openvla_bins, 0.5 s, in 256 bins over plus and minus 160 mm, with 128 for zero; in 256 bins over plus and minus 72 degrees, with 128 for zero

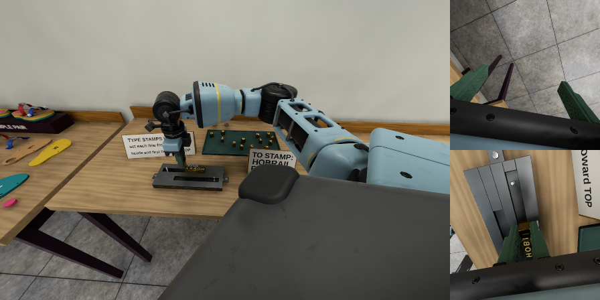R -159 38 553, 0 75 66, 2 -66 75, 17. L -417 194 9, 0 75 66, -61 52 -60, 110. Base. Head -52 41. Camera 465, 0 -75 -66

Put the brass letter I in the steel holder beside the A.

122 132 125 128 130 130 0 128 128 128 128 128 128 255 128 128 128 128 128
